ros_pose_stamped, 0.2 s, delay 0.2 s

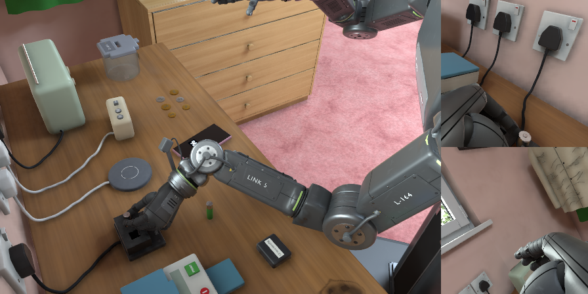R 514 -94 1109, 43 86 -26, 90 -41 14, 81, tips 13 -10 103, 18 89 104, 3 90 105, -11 90 102, -24 88 86. L 621 292 813, 81 14 -57, 17 -99 1, 3, tips 13 -26 104, 13 -47 105, 5 -38 52, -8 -35 47, -18 -35 43. Camera 317 679 1457, 20 -69 -70, -96 -27 -1
right_pose: {position: {x: 0.5140, y: -0.0938, z: 1.1091}, orientation: {x: -0.642, y: -0.465, z: -0.541, w: 0.281}}
right_gripper: {position: 0.0806}
right_thumb: {thumb_x: 0.0125, thumb_y: -0.0103, thumb_z: 0.1033}
right_index: {index_x: 0.0178, index_y: 0.0890, index_z: 0.1043}
right_middle: {middle_x: 0.0033, middle_y: 0.0896, middle_z: 0.1053}
right_ring: {ring_x: -0.0106, ring_y: 0.0899, ring_z: 0.1022}
right_little: {little_x: -0.0236, little_y: 0.0878, little_z: 0.0858}
left_pose: {position: {x: 0.6214, y: 0.2919, z: 0.8133}, orientation: {x: -0.884, y: -0.077, z: -0.460, w: 0.037}}
left_gripper: {position: 0.0034}
left_thumb: {thumb_x: 0.0134, thumb_y: -0.0265, thumb_z: 0.1044}
left_index: {index_x: 0.0134, index_y: -0.0474, index_z: 0.1052}
left_middle: {middle_x: 0.0050, middle_y: -0.0376, middle_z: 0.0524}
left_ring: {ring_x: -0.0082, ring_y: -0.0354, ring_z: 0.0473}
left_little: {little_x: -0.0182, little_y: -0.0346, little_z: 0.0428}

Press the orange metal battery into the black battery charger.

right_pose: {position: {x: 0.5143, y: -0.0937, z: 1.1089}, orientation: {x: -0.642, y: -0.465, z: -0.541, w: 0.280}}
left_pose: {position: {x: 0.6219, y: 0.2923, z: 0.8137}, orientation: {x: -0.885, y: -0.077, z: -0.458, w: 0.037}}
left_gripper: {position: 0.0030}
left_thumb: {thumb_x: 0.0133, thumb_y: -0.0259, thumb_z: 0.1045}
left_index: {index_x: 0.0135, index_y: -0.0479, index_z: 0.1057}
left_middle: {middle_x: 0.0050, middle_y: -0.0376, middle_z: 0.0523}
left_ring: {ring_x: -0.0084, ring_y: -0.0348, ring_z: 0.0478}
left_little: {little_x: -0.0176, little_y: -0.0338, little_z: 0.0432}
